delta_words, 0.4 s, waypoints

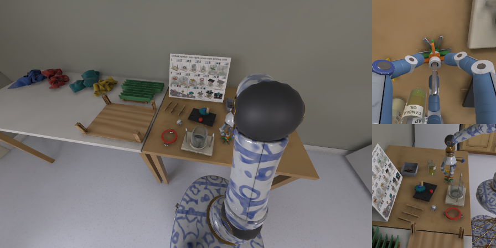R 235 556 392, -1 100 -5, -67 3 74, 35, tips 0 -26 146, 23 13 147, -22 13 146. Base. Camera 624, 0 77 63, 100 0 0

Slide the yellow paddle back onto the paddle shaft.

R right 11 up 64 away 1 ccw 2 close 1t500500500i500500500m500500500 B500500500
